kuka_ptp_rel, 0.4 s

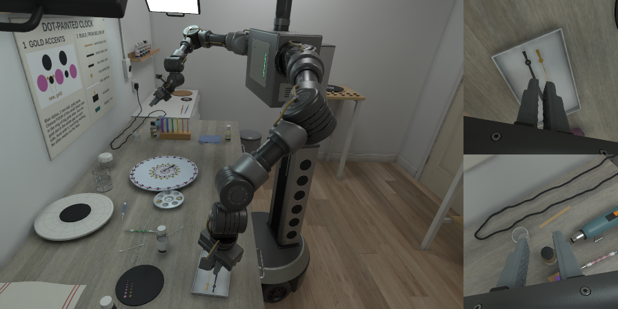R joints 96 47 -125 108 -58 -50 -2, 591 -426 962, 61 -35 -71, -50 -87 0, 30. L joints 71 70 -112 67 -44 19 -49, 429 626 815, 11 -18 -98, 60 -77 21, 8. Torso joints 812. Base. Camera 534 1137 1436, -23 -86 -46, -97 23 5

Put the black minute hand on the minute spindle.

L: PTP_REL {A1 -1.03, A2 -9.10, A3 0.35, A4 -17.85, A5 -11.87, A6 8.30, A7 15.31}
L: GRIP(8.8)
